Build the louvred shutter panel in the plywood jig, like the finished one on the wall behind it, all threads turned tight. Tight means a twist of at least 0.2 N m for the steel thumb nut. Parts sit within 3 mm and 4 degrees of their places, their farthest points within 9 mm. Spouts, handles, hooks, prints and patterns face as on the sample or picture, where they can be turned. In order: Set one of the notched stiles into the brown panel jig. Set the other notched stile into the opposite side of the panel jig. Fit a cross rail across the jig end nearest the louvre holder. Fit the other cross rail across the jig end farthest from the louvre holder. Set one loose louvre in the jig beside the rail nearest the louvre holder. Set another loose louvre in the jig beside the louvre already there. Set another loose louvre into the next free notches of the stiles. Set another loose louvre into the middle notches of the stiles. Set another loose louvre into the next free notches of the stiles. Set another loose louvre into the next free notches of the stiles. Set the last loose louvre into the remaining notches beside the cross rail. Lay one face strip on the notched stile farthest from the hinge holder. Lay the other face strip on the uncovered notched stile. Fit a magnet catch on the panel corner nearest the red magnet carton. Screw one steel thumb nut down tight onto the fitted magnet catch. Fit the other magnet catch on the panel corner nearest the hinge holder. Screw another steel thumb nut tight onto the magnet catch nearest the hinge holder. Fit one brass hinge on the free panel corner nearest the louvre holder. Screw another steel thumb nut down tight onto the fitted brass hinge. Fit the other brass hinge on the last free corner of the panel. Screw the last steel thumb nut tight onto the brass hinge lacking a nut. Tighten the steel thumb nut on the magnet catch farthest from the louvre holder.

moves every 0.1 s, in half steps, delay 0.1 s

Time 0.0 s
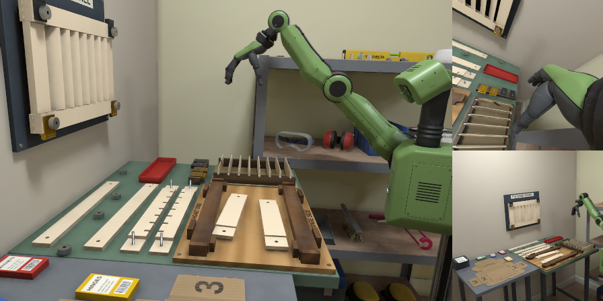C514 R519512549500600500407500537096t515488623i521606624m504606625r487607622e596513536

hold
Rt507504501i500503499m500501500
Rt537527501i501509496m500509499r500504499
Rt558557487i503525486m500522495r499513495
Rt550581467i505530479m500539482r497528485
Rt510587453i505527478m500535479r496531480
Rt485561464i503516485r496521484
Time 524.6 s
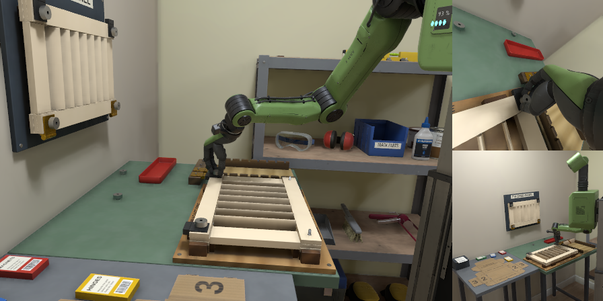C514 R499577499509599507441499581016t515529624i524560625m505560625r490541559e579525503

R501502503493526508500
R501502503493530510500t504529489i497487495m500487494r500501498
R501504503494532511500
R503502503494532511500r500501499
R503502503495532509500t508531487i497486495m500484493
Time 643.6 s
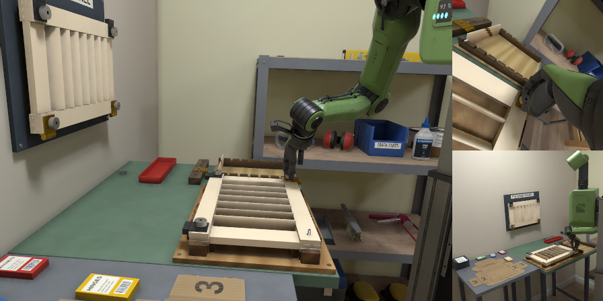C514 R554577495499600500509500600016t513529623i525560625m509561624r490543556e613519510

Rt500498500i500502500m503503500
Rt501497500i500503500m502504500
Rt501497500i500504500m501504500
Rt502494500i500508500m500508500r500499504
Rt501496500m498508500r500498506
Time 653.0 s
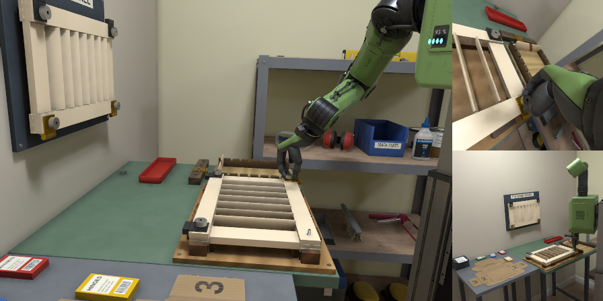C514 R553578495505600502448501586015t507530623i523559625m505560625r490542556e610510528

R503502503499536508500
R504502501499536510500t516535485m500481491
R502502501498530508500
R500502500498520506500t517534485i497483492m500483491
R498502499499512504500
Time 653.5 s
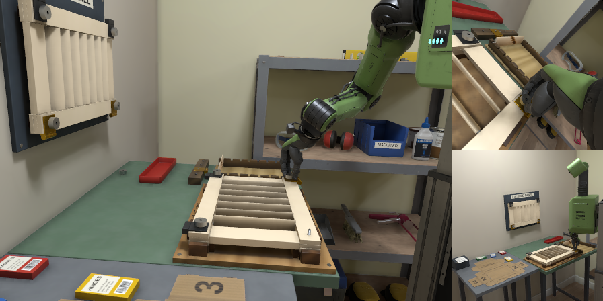C514 R554578496498600500476500597013t506531623i524559625m507559625r490543555e613517523

Rt519534485m497482491
hold
hold
R496502499499512504500t521534484i496482492m501488493
R498502499499524508500
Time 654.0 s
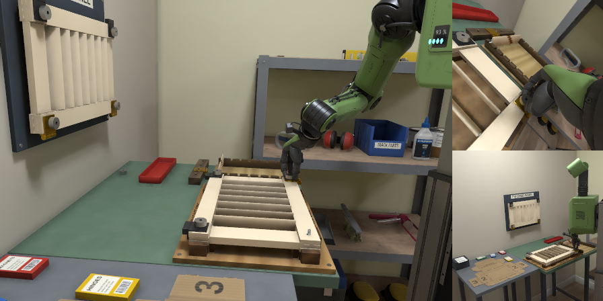C514 R554578496497600500480499598011t506532623i525559625m503556624r490543555e613518522

R499500497499530510500
R497502497499528508500t522534484i494481491m500487493
R490502497500518506500
Rt521531485i495478490m499494497
Rt510532486i498480493m499490496
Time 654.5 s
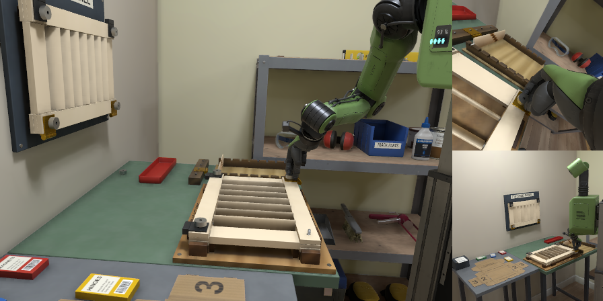C514 R556578496491600501501499600006t509535622i522560625m506551621r490543555e614522518

hold
R496502501500500500500
Rt513530487i495480493m498490495
hold
Ri494483493m497485493
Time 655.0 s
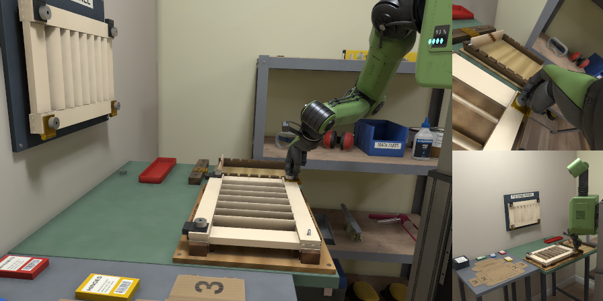C514 R556578497491600502502498600000t508545620i525554625m508553624r490543555e614522519

Rt511524488i495483492m497483492
R494502492t511523489i496482492
Rt511518492i498485494m499486494r500500501
Rt509500499i497497497m499500498r500499505
Rt506481503i498510500m499513501r500497507
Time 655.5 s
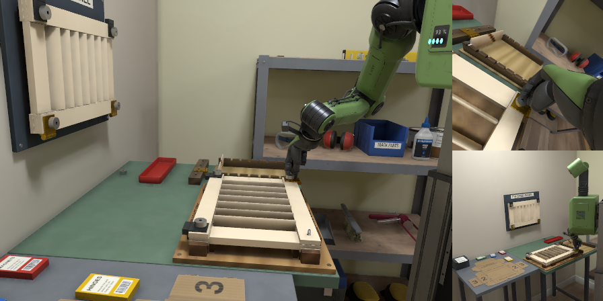C514 R556578497491600502502498600000t507546620i526555625m507554624r490543556e614522519

Rt505475504i499512501m500516502r500499506
Rt506471505i500515501m500514503r500499506
Rt507467506i500508500
Rt508464507m500502500r500499503
Rt510461507
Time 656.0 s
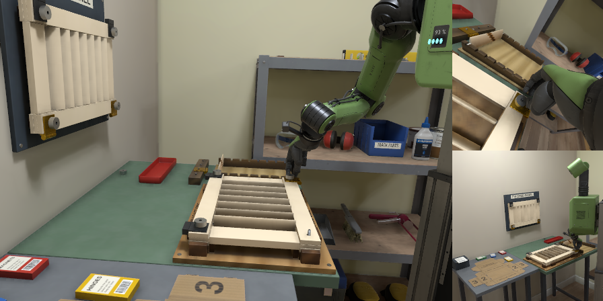C514 R557578497492600502502498600012t510544617i524570626m506572627r490541565e614522519

Rt512457507m500499499
Rt513456506
Rt514454506
Rt514454505m500499500
Rt512454504
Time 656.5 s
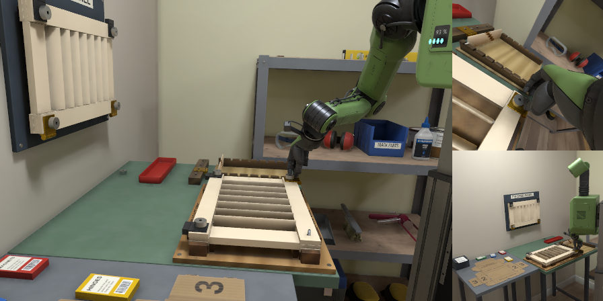C514 R558578497492600502502498600016t515540619i524570625m506570625r490540566e615521519

Rt513453503
Rt510452503
R474500483498490499500t509452503
R467498479497476497500t507451503
R465496478497468495500t507450503
R479498493504468489500t504487499
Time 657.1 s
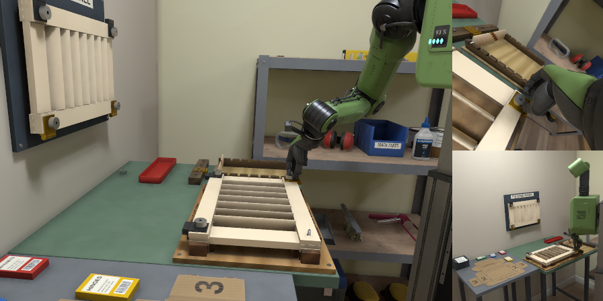C514 R556577495492600499494500600042t517513626i524570625m506570626r490540566e614521519

R495498503503468490500t495522501
R504498508501470492500t494528501
R503498503501470492500t495522499
R499498497502470492500
R496500494502468492500
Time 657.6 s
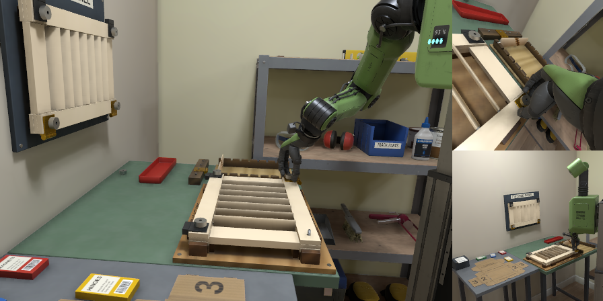C514 R554577495501600500466500594036t516519625i524570625m506570626r490540566e612516524

R497500497501468492500t500502500
R498500499500470494500
R500500500500470494500
R499500497501478496500
R499500497501490498500
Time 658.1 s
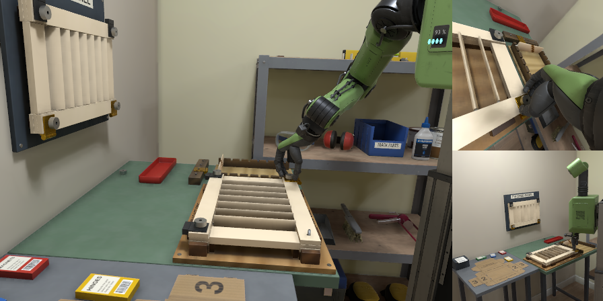C514 R553577495508600503440502580031t515524624i524570625m506570626r490540566e610508529

R499500497
hold
hold
Rt500501500i500499500m500499500
Rt500505500i500495500m500494500
hold
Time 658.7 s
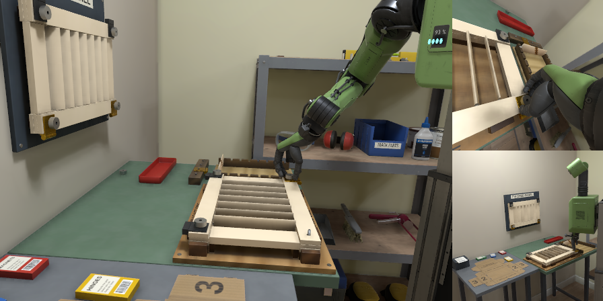C514 R553577494509600503436503577031t515524624i524570625m506570626r490540566e609507530

Rt500505500i500495500m500494500
Rt500499500i500495500m500494500
Rt500499500i500495500m500499500
Ri500495500m500500499
Ri500495500
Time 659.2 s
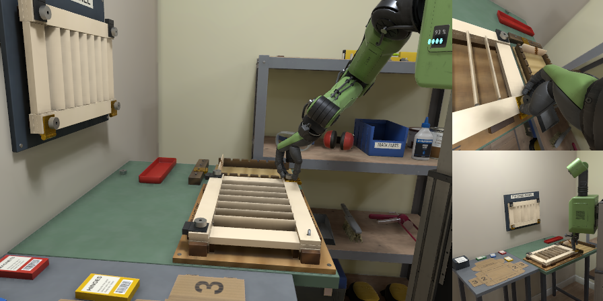C514 R553577494508600503437503577022t515526625i524562625m506564627r490540566e609507530

Ri500494500
Rt500503499i499499499m500498499
Rt501514496i498495497m500493497r500500498
Rt502521494i498491496m500490496r500500497
Rt502525492i498488496m499488495r500500497
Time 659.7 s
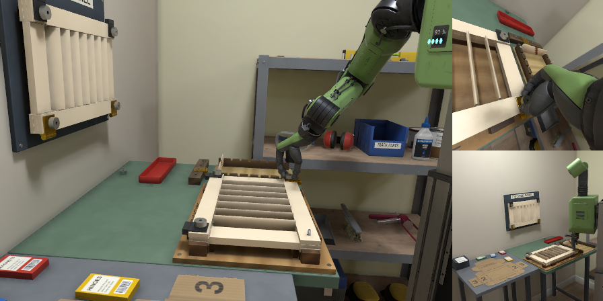C514 R553577494508600503436503577019t515527624i524559625m506564625r490540566e609507530

Rt502526491m499488495r500500497
Ri497489496m499487495r500500497
Rt502527490i497488495r500500497
Rt503531488i497487494m500485493r500500497
Rt503534485i497485493m500484492r500501497
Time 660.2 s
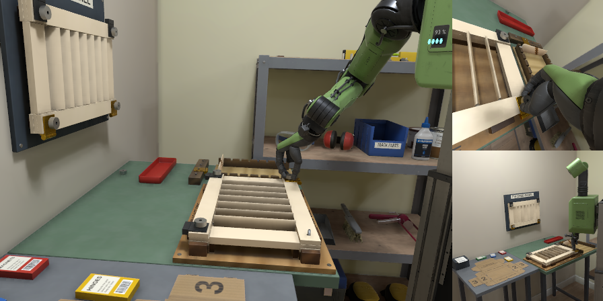C514 R553577494508600503436503577016t515529624i524557625m505563625r490540561e609507530

Rt503535484i497485493m500483491r500501497
Rm499483492
Ri496486494r500501498
hold
hold
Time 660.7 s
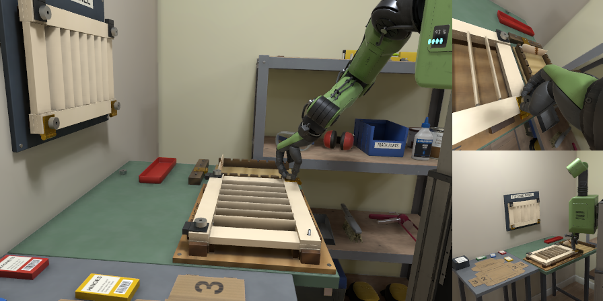C514 R553577494508600503437503577014t516530624i524556624m505563625r490541557e609507530

Rt497529487m501481490r500501500
hold
R507500504499508502500t496526488m499481490
R509500505499518502500
R511502506501526503500t495527488i499491496
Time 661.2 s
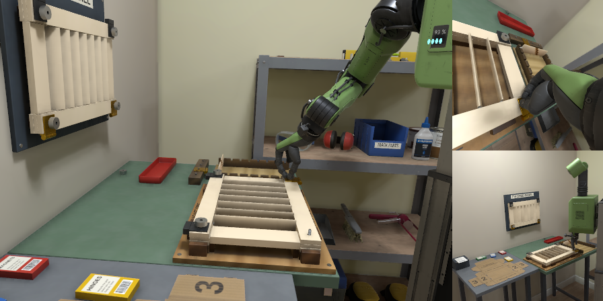C514 R552577494507600502438503578007t520535623i522552623m509562624r490543556e609508529

R512504508501530503500t496529487i499491496m498479490
R516504509501530504500i499494498m498478489
R520502511501530504500t501527487i498490496m498481492
R520502509501530504500
R521502507500530506500i497489495m495480492
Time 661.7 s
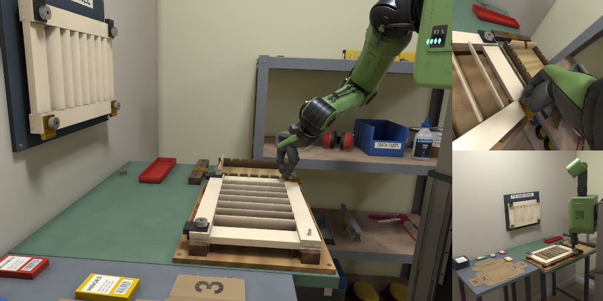C514 R552577494503600500458501591000t521543621i523549623m510562625r490543556e611515524

R521502507501524504500t498523488i496487494m498478491
Rm498478490
Ri499484493
Rm494480491
Rt496520490
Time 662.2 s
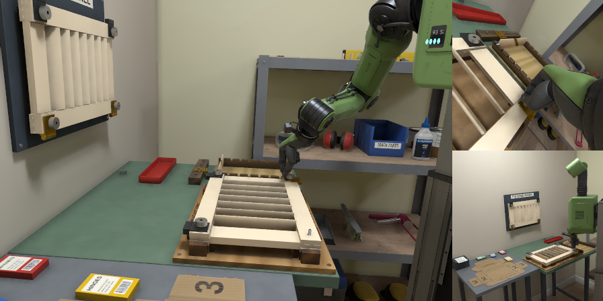C514 R552577495499600500472500596000t524548619i522553625m511561625r490543556e612518522

Rt495521489m494479490
R519502500m495478490
Ri490482492m496477489
Rt497520489i490482492m497480491
R513502498t495517492i492483493r500500501
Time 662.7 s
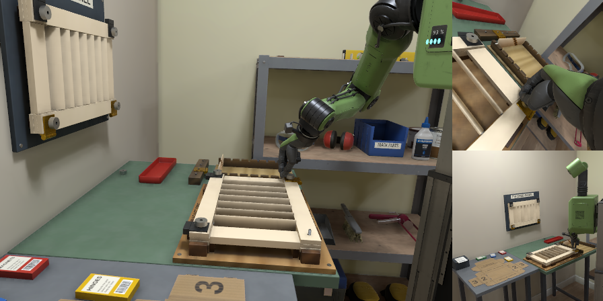C514 R552577495499600500473500596000t526548620i528554626m510562626r490543556e612518523

R511502499500502500500t494504499i497493497m497487495r500499504
R506502500t492489504i500505500m496496498r500498508
R500502500499500502500t491485505i498506500m497499499r500499507
R496502499499500502500t490483504i500504499m498499498r500499505
R494502500499500504500t488481505i499501499r500499503
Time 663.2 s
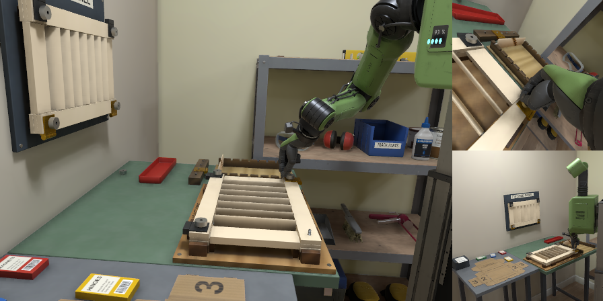C514 R552577495498600500473499596000t525547620i525559626m507562626r490541563e612518523

R494502500t486479504
R494502500499500502500t487478505
R492502499499500504500t487476504
R494502500t488476504
R493498502499500502500t498496501
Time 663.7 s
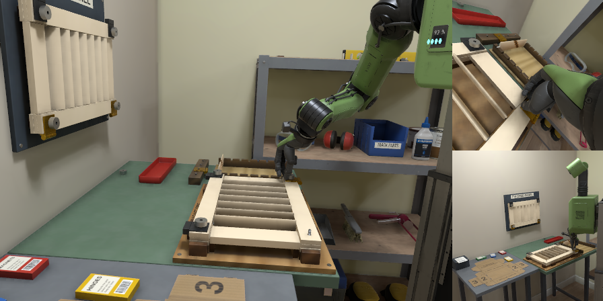C514 R549577495495600499473500596018t511528625i524560625m506561625r490540566e611518523

R493498502499500502500t506508500
R494500500499500502500t507512499
Rt505509499
hold
hold
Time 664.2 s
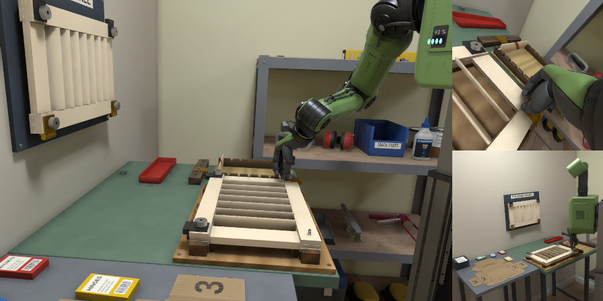C514 R548577495493600499473499596015t514531625i524560625m506561625r490540566e610517523

R502490501499500504500t501501500
R502482501499500508500
R502480501499500510500
R502482501498500508500
R500488500498500506500
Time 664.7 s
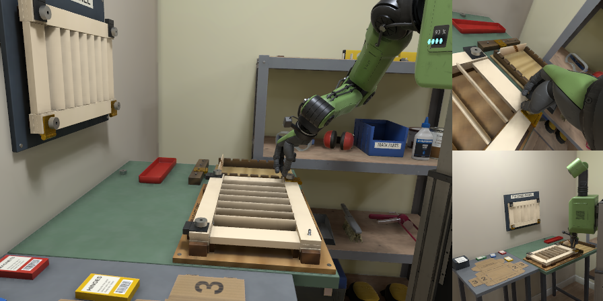C514 R548574495488599498474499596013t515533625i524560625m506561625r490540566e609513526

hold
hold
hold
Rt500499500i499503501
Rt500489502i499514503m500494496
Rt500474502i499529502m499482476
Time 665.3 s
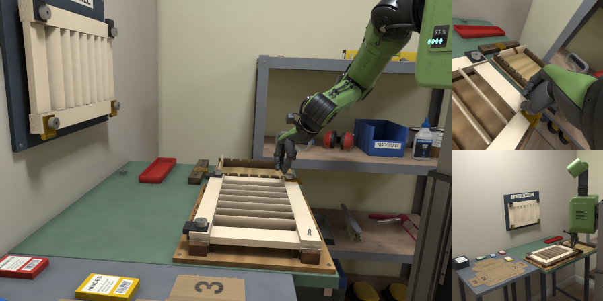C514 R548573495486599497474499596013t515533625i524561626m506561625r490540566e608511528

Rt500463499i493537498m500483460
Rt500466496i493530495m500492460
Ri494517496m501499478
Ri497506498m501500492
Rm500500495
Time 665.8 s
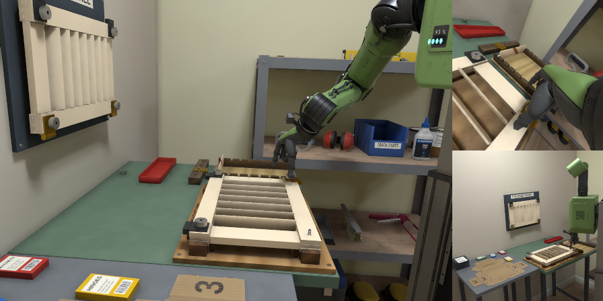C514 R548573495486599497474499596068t515491624i517604624m506543579r490540566e608511528

Rm500501496
hold
hold
hold
R501496498
R501486498e500486500
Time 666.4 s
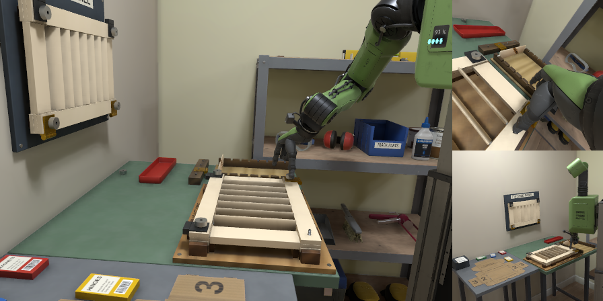C514 R548573495486599497474499596071t515488623i515605624m506544574r490540566e608511528

R500470500e500468500
R500456500e499456502
R500448500e497452503
R499448502e497452503
R499458502e500456500
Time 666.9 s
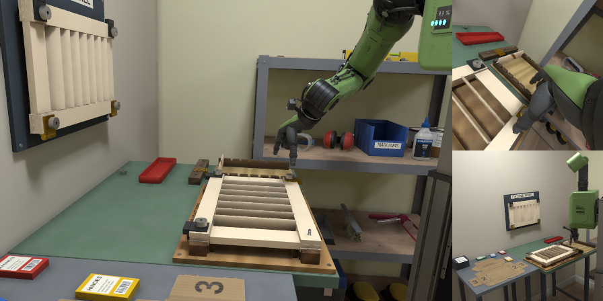C514 R548562495485599498474499596071t515488623i515605624m506544574r490540566e608503528

R500474500e503470499
hold
hold
R500500500
hold
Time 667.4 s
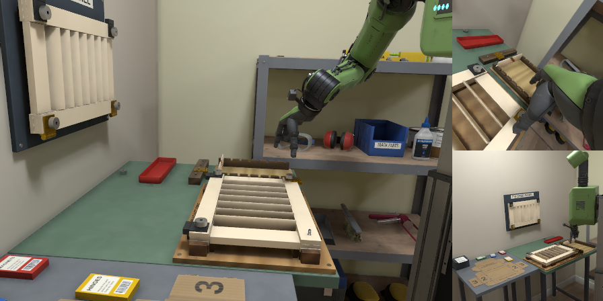C514 R548558495486599497474499596071t515488623i515605624m506544574r490540566e608496527

hold
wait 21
R479504512506502500500t500514502i500486502
R453510527511506499500t500517502i500483502
R433516539515510500500t500515501i500485501
R419516550515512500500t500511500i500490500
